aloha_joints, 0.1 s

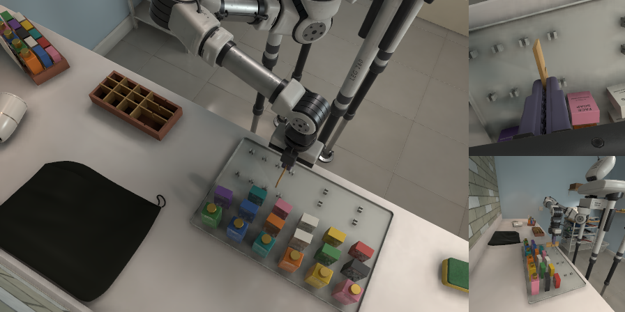R joints 33 109 -86 132 -73 80 85, 528 202 107, 0 0 -100, -23 97 0, 2. Torso joints 631. Base. Camera 940 338 901, -37 -28 -89, -67 74 5
[0.579, 1.906, -1.504, 2.301, -1.274, 1.396, 1.481, 0.02, 0.631, 0.000, 0.000, 0.000]

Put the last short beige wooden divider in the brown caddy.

[0.751, 1.906, -1.432, 2.335, -1.232, 1.436, 1.366, 0.00, 0.631, 0.000, 0.000, 0.000]
